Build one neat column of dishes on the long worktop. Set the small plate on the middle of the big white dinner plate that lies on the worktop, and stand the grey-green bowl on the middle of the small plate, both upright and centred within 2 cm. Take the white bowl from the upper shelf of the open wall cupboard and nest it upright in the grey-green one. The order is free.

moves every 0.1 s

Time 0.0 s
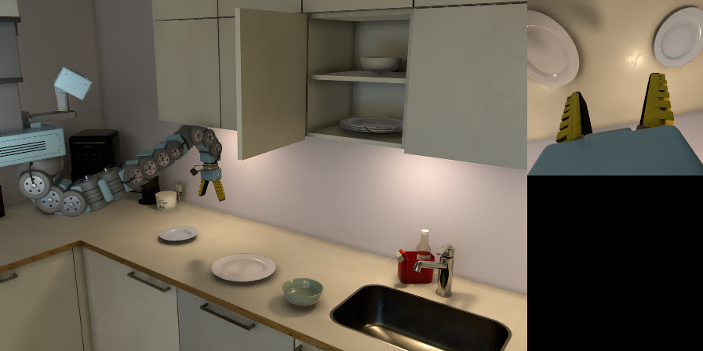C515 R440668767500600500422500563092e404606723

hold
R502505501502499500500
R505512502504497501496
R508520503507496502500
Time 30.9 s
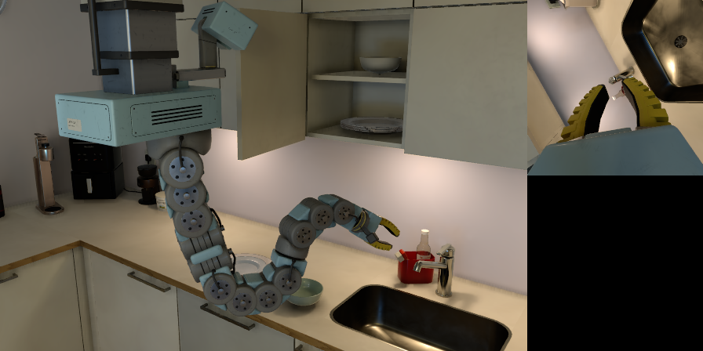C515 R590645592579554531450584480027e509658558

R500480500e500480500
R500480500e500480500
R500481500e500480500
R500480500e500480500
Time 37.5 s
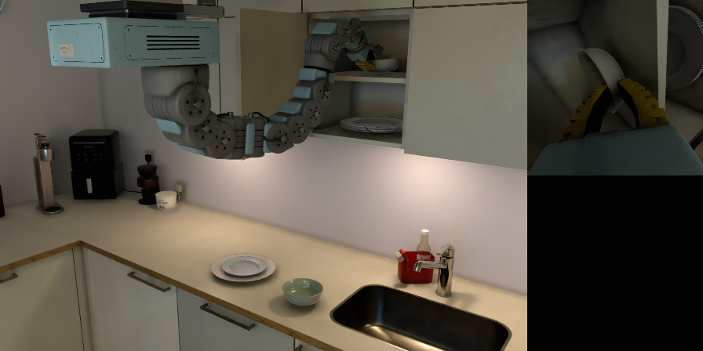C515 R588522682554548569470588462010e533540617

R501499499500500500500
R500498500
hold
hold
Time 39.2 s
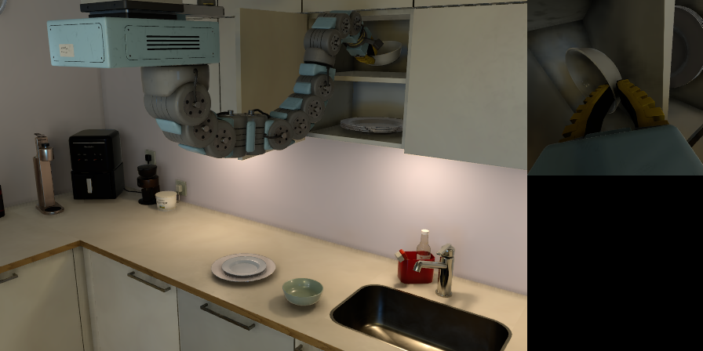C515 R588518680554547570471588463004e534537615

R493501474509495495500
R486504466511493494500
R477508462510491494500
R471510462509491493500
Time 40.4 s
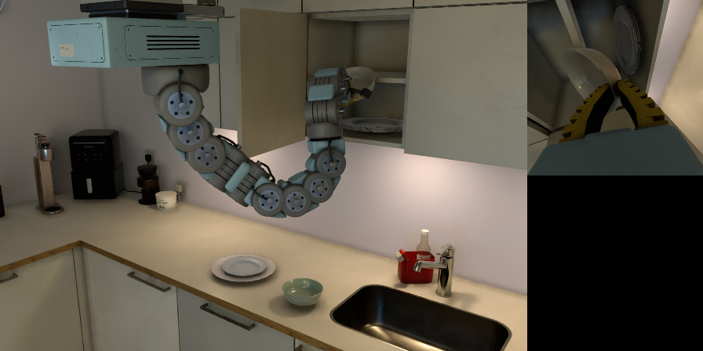C515 R563550643536529589496595470004e537583562

R487555490494493503500e488533479
R487549495493495504500e489523479
R488551497493496505500e489521483
R487552499494497506500e486525491
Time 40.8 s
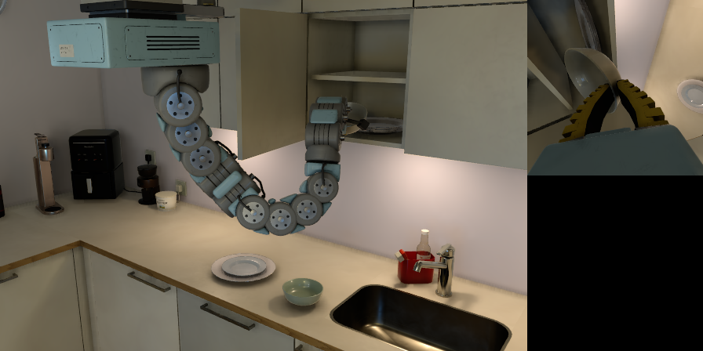C515 R557574640527540588493592460004e531596553

R487552501494499508500
R487551502493500509500
R486549503492501508500
R486550504492502508500
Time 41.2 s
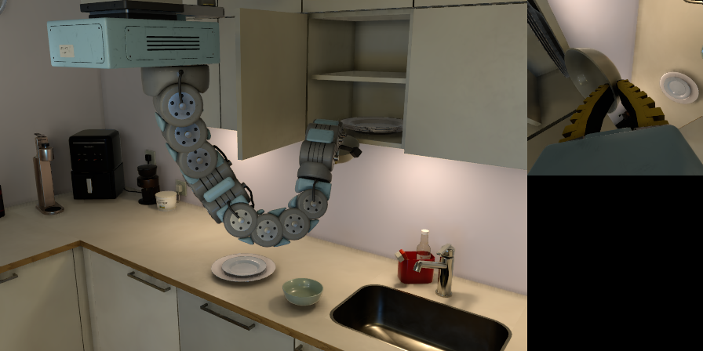C515 R552594641521550584484586452004e524607553

R485550504491503509500
R486549504491504508500
R485549503490504507500
R484549502490505507500
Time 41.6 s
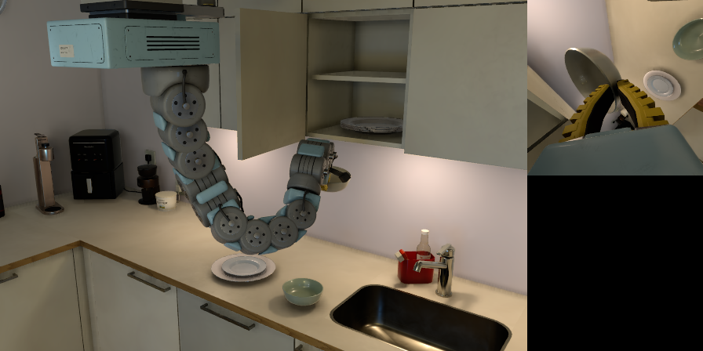C515 R545620643518566573469574440004e517615556

R485549501489506505500
R484550499489506504500
R484548499490507503500
R484548498490508502500
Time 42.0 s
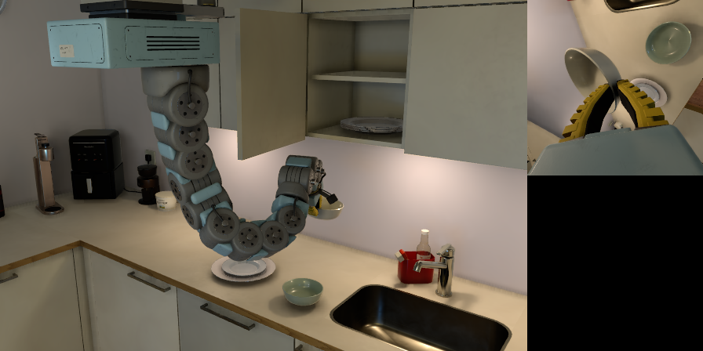C515 R539640643519577560459562433004e509621559

R483549499492508501500
R484548499494508500500
R483548498496508499500
R483547497498508497500
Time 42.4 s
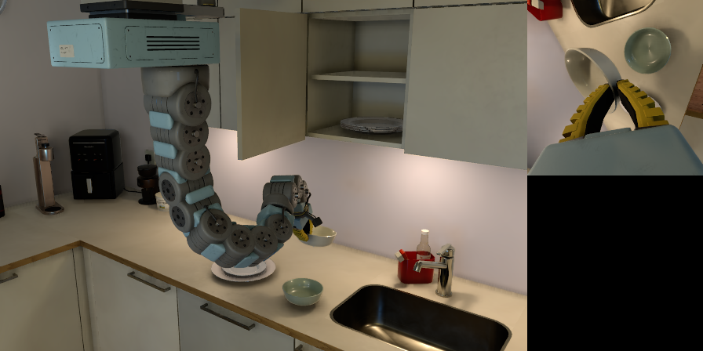C515 R531665643525585547448553433004e500629560

R482547496501507495500
R481546494502506495500
R481542492502504496500
R484534492503502496500
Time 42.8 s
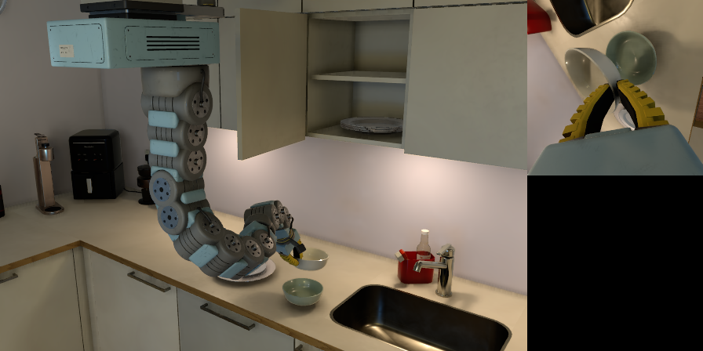C515 R523686641535582545446557438004e489639556

R487524492503501497500
R491515495502500498500
R495507497501500499500
hold
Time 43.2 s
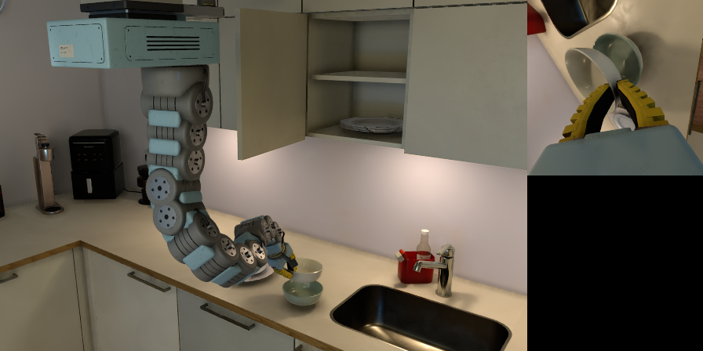C515 R518694638538580546447559439004e484643552

R501499500
hold
R500500500
R501506499
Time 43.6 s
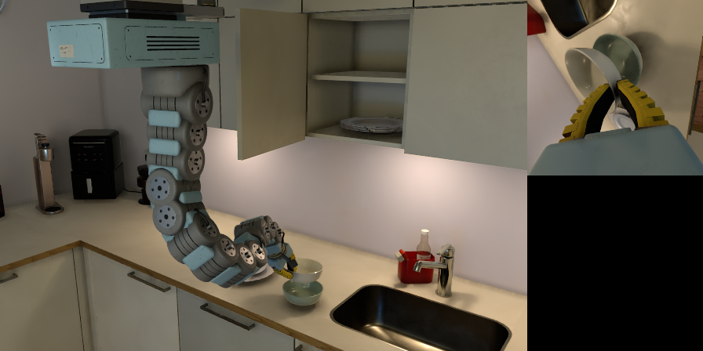C515 R518694638538580546447560440004e484643552

R502512498
R502516497
R501516498
R501514499
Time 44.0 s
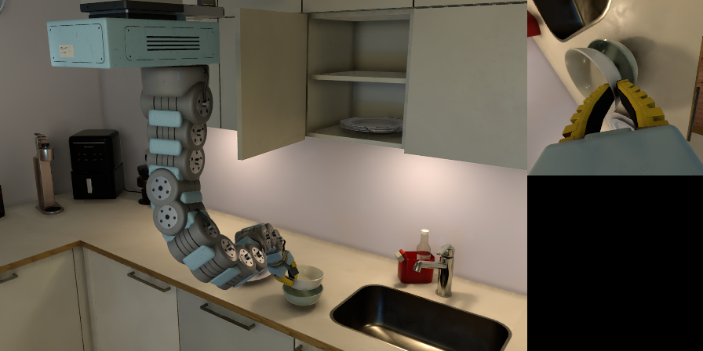C515 R519701637538580546447560440004e483646551

R501513499
R500512499
R499510500
R499508501
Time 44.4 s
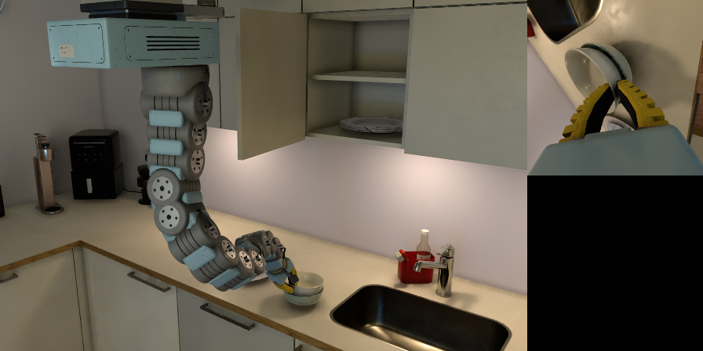C515 R519707637538580546447559440004e482648551

R500507500
R500504500
hold
R501501500
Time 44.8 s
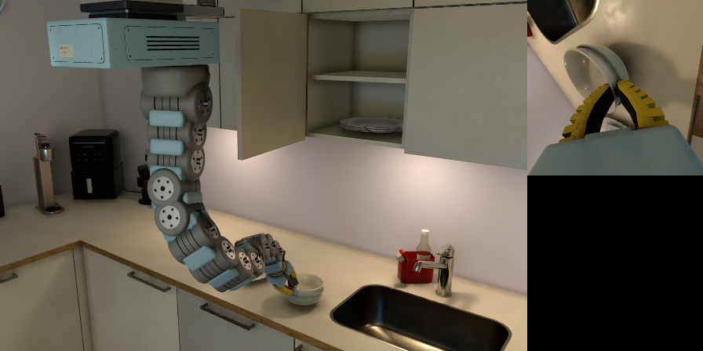C515 R519709637538580546447560440004e481649552

hold
hold
hold
R500498500500500500522
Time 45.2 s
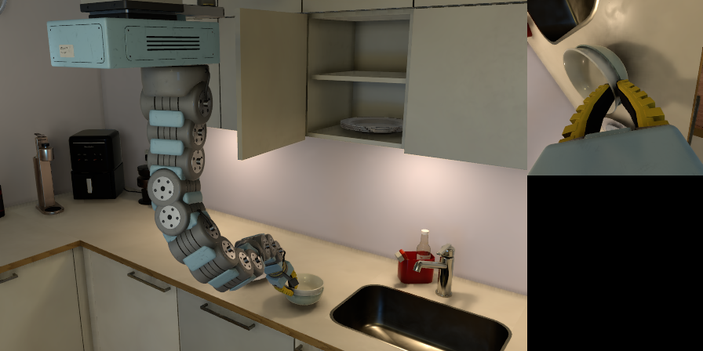C515 R519710637538580546447560440004e481649552

R500498499499500500500
R500506498497500501500
R500515497496500501500
R502517498
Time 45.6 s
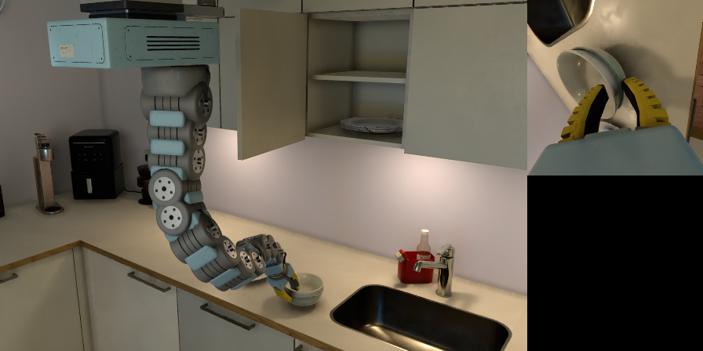C515 R520713636537583543446556437029e482650553

R503515499499500500500
R502508501
hold
hold
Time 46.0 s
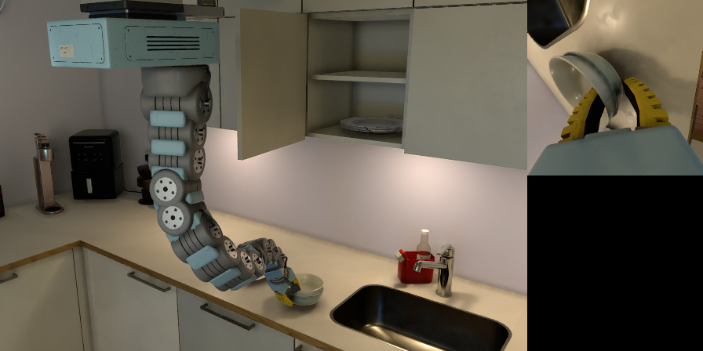C515 R520716636537583543447556437029e482651554

R500501499500500500471
hold
hold
hold
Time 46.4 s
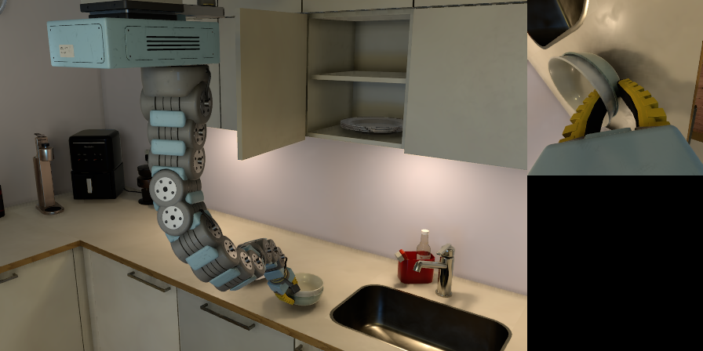C515 R520717636537583542446556437009e482651554

hold
R501499501500500500500
hold
hold
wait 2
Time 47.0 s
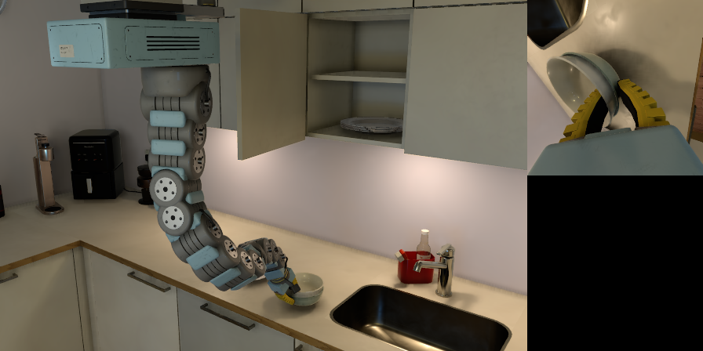C515 R520717636536583542446555437008e482651554

R500495500
R500488500
R500480500
R500474501
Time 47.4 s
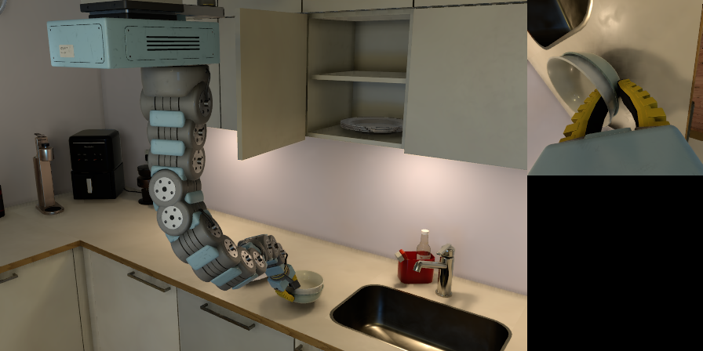C515 R520712635536584541446555436009e483649554

R499474501
R500480500
R500487501
R501493502
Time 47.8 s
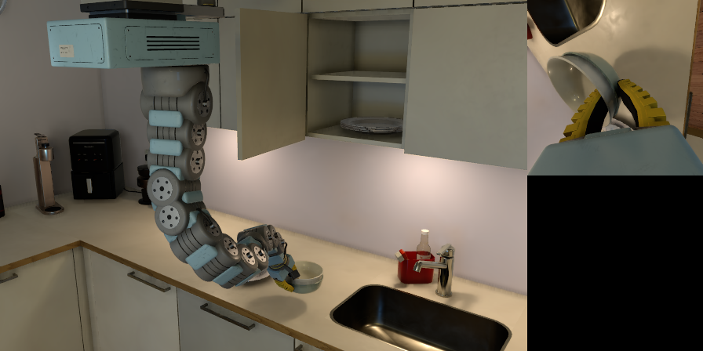C515 R520704635536583542446555436009e485645552

hold
hold
hold
R495495507
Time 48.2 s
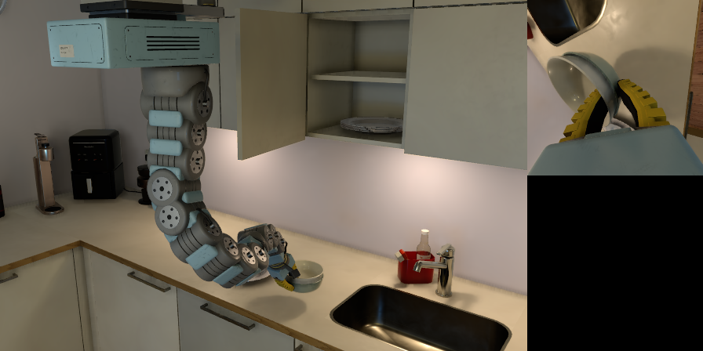C515 R520704635536584541446555436009e485645552

R489491515501499499500
R481490525501496499500
R475491531500494500500
R470491538500492500500
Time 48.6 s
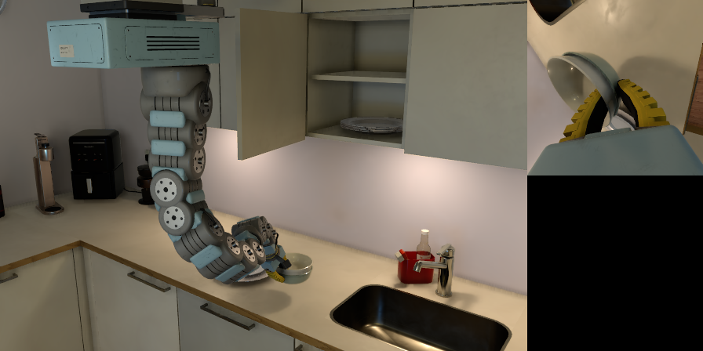C515 R510700647533584543450554432009e483646561

R469492542501489499500
R468495543500487499500
R467497542500487500500
R466498542500487500500
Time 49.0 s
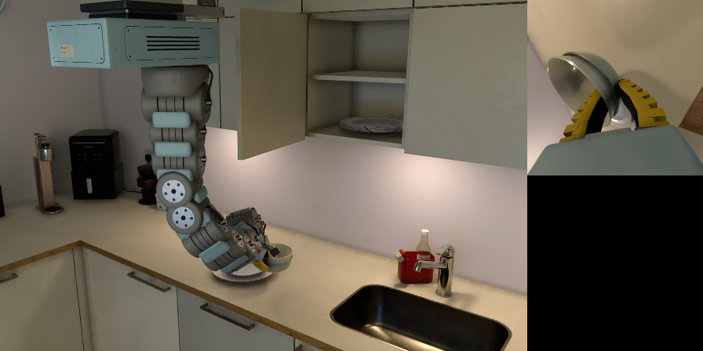C515 R496699666524585547464553423009e480645576

R467499542500487500500
R467501541501487500500
R467501541501488499500
R470503537501491499500
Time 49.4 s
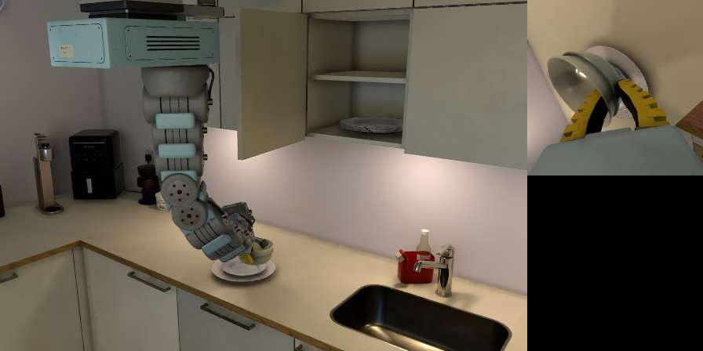C515 R481701685515586549479551417009e475644594

R474504533501493500500
R483505523501496500500
R489504515502498500500
R495502506
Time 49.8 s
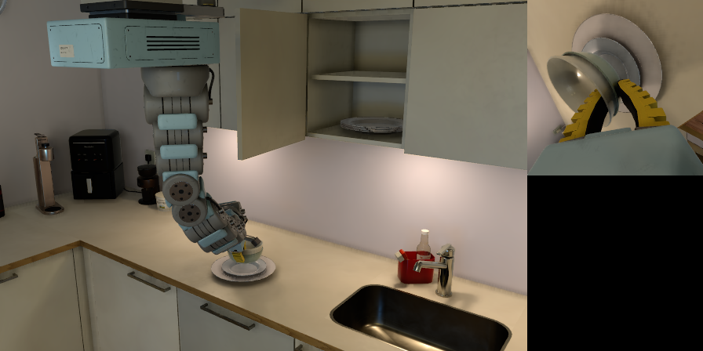C515 R474705694512586550484551415009e469644604

hold
hold
hold
hold
